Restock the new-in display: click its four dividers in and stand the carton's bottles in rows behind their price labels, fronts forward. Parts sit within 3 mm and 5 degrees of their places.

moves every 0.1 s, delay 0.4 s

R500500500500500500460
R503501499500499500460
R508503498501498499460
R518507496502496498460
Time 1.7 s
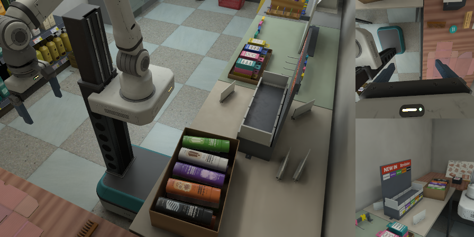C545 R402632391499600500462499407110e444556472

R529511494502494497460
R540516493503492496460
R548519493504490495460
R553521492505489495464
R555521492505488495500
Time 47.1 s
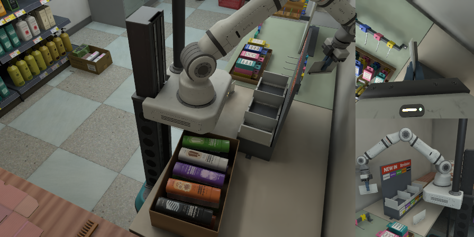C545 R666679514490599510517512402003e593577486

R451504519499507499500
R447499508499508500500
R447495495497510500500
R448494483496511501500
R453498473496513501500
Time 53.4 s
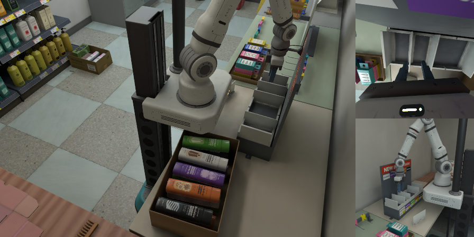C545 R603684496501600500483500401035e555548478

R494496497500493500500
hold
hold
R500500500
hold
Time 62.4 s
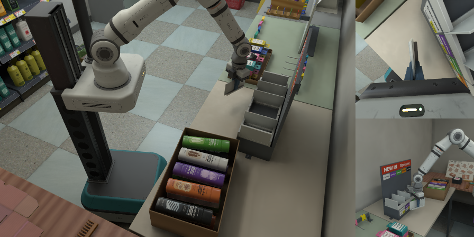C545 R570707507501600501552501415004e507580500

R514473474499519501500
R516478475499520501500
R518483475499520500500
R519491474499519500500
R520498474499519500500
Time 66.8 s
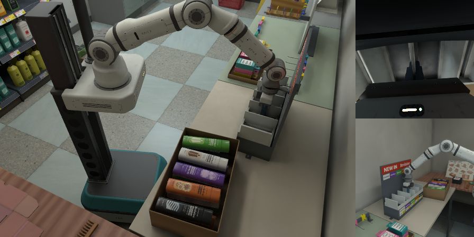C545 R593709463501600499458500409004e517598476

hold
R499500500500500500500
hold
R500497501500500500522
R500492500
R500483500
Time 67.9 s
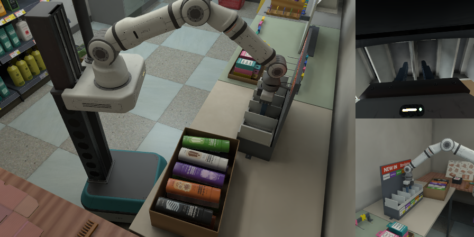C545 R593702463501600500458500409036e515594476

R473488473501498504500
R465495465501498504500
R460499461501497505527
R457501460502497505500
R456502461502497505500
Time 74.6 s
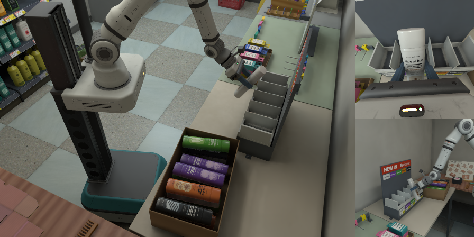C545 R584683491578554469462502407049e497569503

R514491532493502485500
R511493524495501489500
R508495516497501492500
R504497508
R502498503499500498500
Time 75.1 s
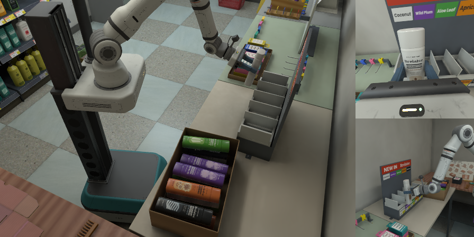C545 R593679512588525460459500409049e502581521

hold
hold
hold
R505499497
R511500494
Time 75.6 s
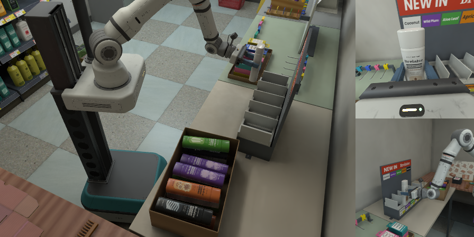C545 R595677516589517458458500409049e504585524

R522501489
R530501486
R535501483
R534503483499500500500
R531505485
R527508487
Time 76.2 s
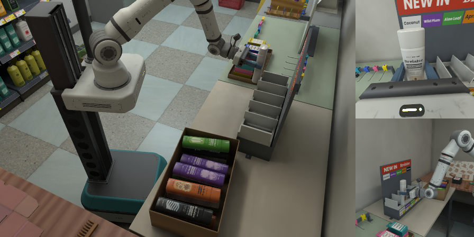C545 R602678513589517458458500409049e507588521

R525508488
R523508489
R518509491
R512509494
R507508496
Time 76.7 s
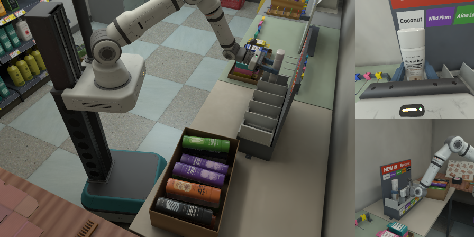C545 R618681505589516458457499410049e514597515

R503507498
R500505500
R499503500500500500512
R499501500
hold
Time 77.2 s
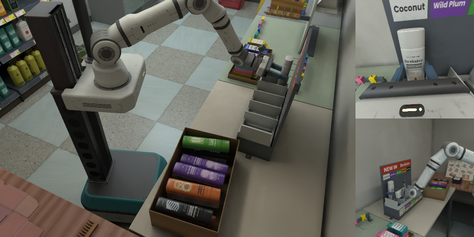C545 R626686502589516458458499409049e517603513

hold
hold
hold
hold
hold
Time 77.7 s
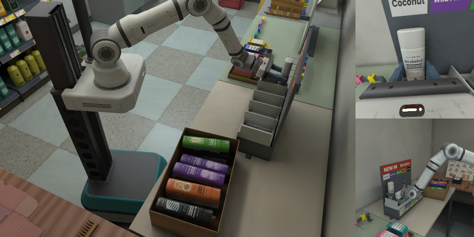C545 R626687501589516458458499409061e518604513

hold
R500500500
hold
hold
hold
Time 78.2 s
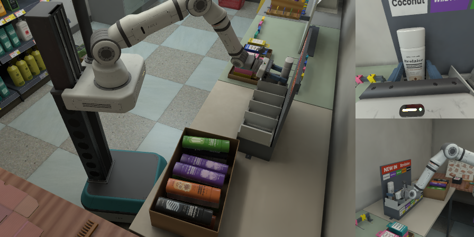C545 R626687502589516458458499409061e518604513

hold
R494499503
R488497506
R478495510501500500500
R470493510502501500500
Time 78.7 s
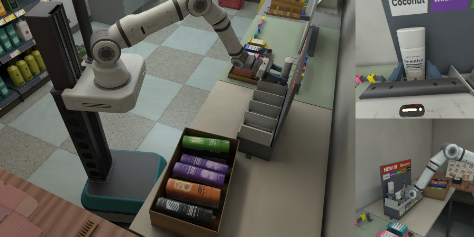C545 R626687502589516458458499409061e518604513

R466492503505503499500
R468491492508504499500
R474492477513506499500
R480493466516508499500
R483493460517510498500
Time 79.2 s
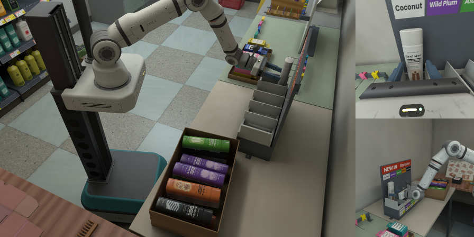C545 R616685505589517458457501410061e513596517

R484494460518510498500
R484495460518510497500
R483496460518510497500
R483497462518510497500
R483497463518510497500
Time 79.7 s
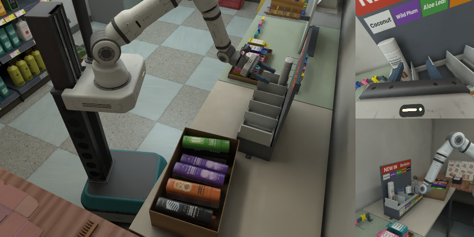C545 R604681491584526452446524419061e509584508

R482498464517510497500
R481498464517511497500
R481499466517511497500
R481499467517511497500
R481500468517511496500
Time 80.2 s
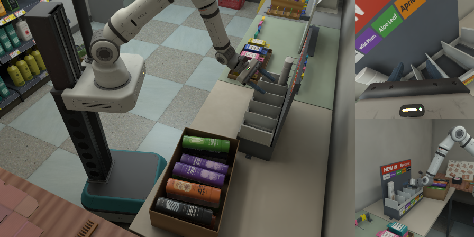C545 R596680471577538449436550442061e504576497

R480500468517511496500
R480501469516512496500
R480501470516512497500
R480502472516512497500
R479502473516512497500
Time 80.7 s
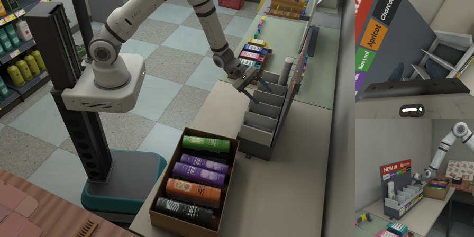C545 R586679454570550449432568473061e498569486

R479502473516512496500
R479502474516512497500
R478503475516512497500
R479503476516513497500
R479504476516513497500
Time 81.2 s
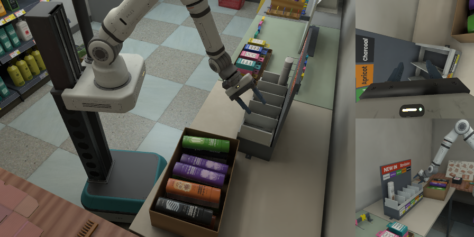C545 R575680439562561451434575508061e492565477

R479504477515513498500
R477504477515514498500
R477504478515514499500
R477504479515514499500
R478504479514514499500
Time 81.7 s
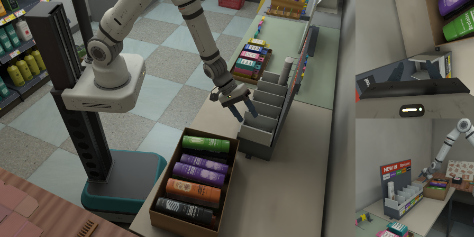C545 R565682426556571457444571543061e485562468

R477505479514514499500
R477505479514515500500
R476505479514515500500
R476505480514515500500
R475506480514515501500
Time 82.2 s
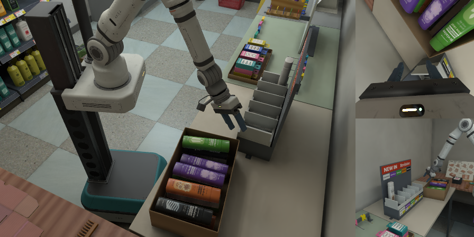C545 R553684415547580464460556572061e480560461

R474506480513516501500
R474506480512516503500
R473506480512516503500
R473506480512516503500
R473507480512516504500
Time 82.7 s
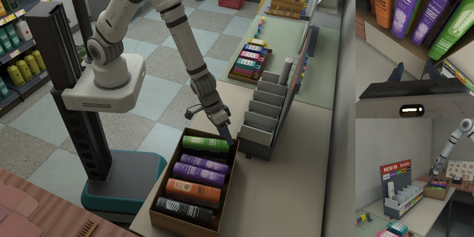C545 R541687404538589474482535592061e475560453

R473507481512517505500
R474508481511517505500
R476510482509515505500
R479513485508513504500
R485513489506510503500
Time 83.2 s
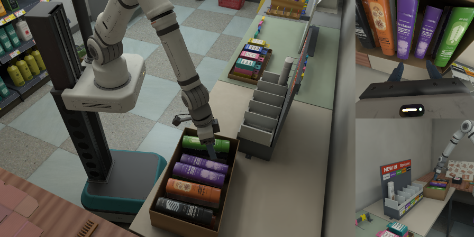C545 R527690394527595484508514599061e471563444

R490511493504506502500
R495507498
hold
R500501500
hold
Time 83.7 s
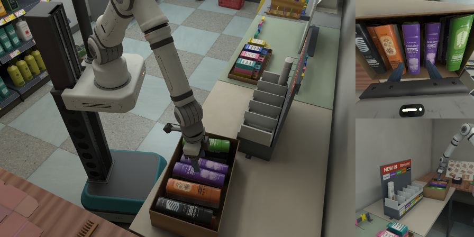C545 R517696386518598494531501595061e470567436

hold
hold
R500502500
R501505500
R501510500
R502514501
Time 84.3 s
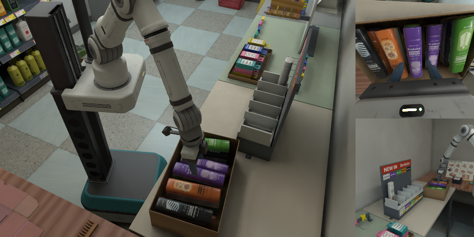C545 R516698385517598494532500595061e470568436

R501518501
R501520500
R501519500
R501518500
R500515500
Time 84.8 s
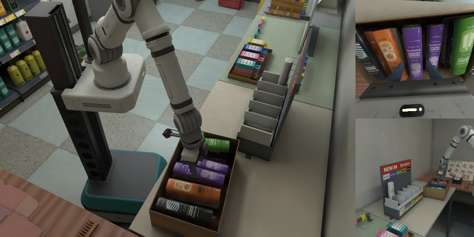C545 R516702386517598494532500595061e472571433

R499513500
R500508500
R500505501500500500484
R500503500
hold
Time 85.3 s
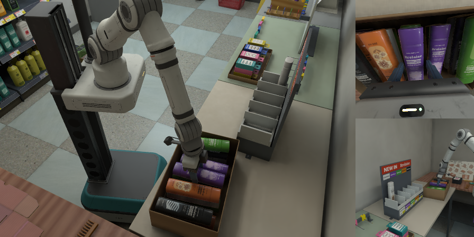C545 R517712386517598494532500595061e475577430

hold
R500500500
hold
R500500500500500500494
hold
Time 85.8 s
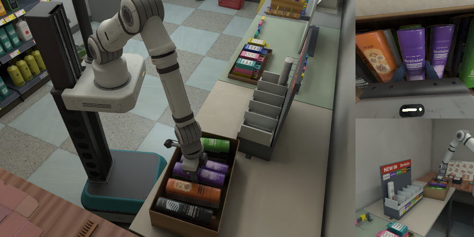C545 R517714386517598494532500595049e476578429

hold
R500497500
R500493500
R500484500
R501475501
R502467503498498500500
R503464506497496499500
R506467510495493498500
R509474514494490497500
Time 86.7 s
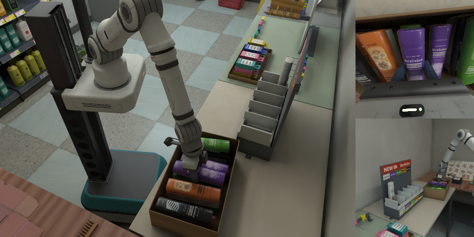C545 R517708386517598494532500595049e474574431

R512483519492487496500
R514489522490485496500
R515492523489484497500
R516493523489484498500
R516494524489484498500
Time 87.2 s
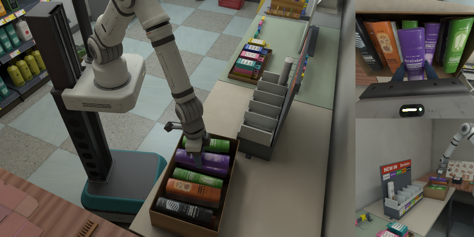C545 R521694392522597488518508598048e470564442

R515495524488484498500
R515495523488484498500
R515495523488484499500
R515494522488485500500
R515493523488485500500
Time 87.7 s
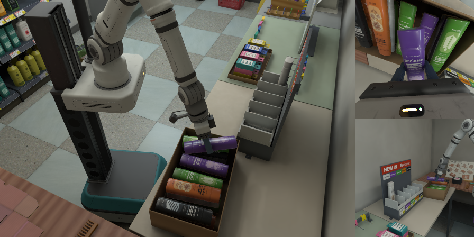C545 R529691404531592476491528595049e472559452

R515493522487485501500
R514494522487485501500
R514494521487485501500
R513494522487485501500
R514494522487486502500
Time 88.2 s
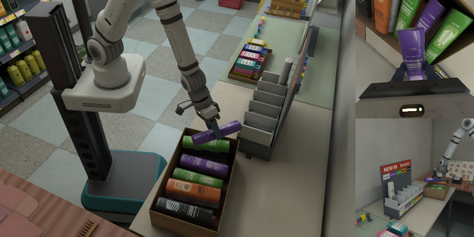C545 R536688415540585466466548581049e475557460

R513495521487486502500
R514494521486486502500
R513494521486486502500
R513494522486486503500
R514494521486486503500
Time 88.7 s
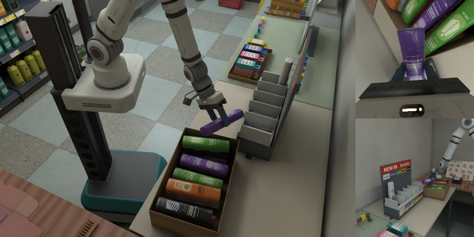C545 R543686426547578458446563556049e479557468

R514494521486487503500
R514495522486487503500
R514495523486487503500
R515494522485487502500
R515494522485487502500
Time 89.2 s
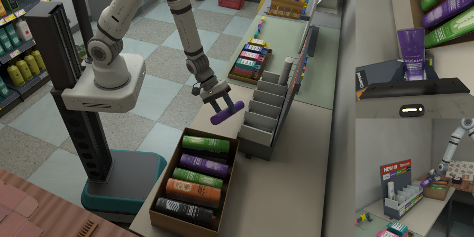C545 R551683437555568452433570524049e483558476

R515494523485487503500
R515494524485488503500
R515494524485488503500
R515495525485488503500
R515496525484488503500
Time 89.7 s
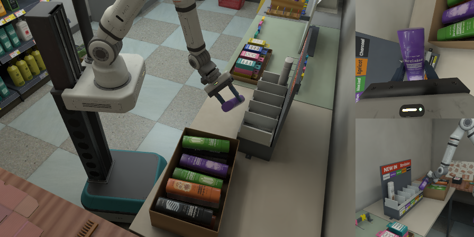C545 R558681449563558448428568489049e487560484

R515496526484488502500
R516496527484489502500
R516496528484489502500
R516496528484489502500
R516497529484489502500
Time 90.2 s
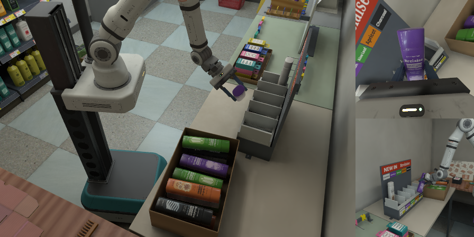C545 R566678462571547448431557456049e492564492

R516498529483490502500
R516499530483490502500
R517499531483490502500
R517499531483490502500
R517499530483490501500
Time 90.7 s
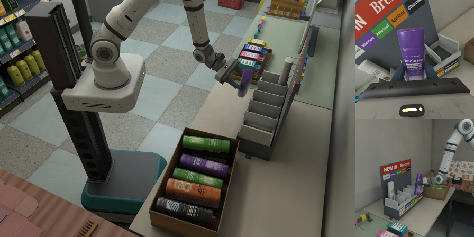C545 R574677477579535450440537430049e497569502

R516501528484491500500
R515502525486493500500
R512501519489495500500
R509500513492496500500
R504500506
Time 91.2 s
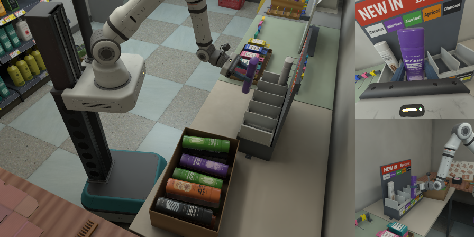C545 R583677492587522456452511413049e502577511

R502499502498499500500
hold
R500499500
hold
hold
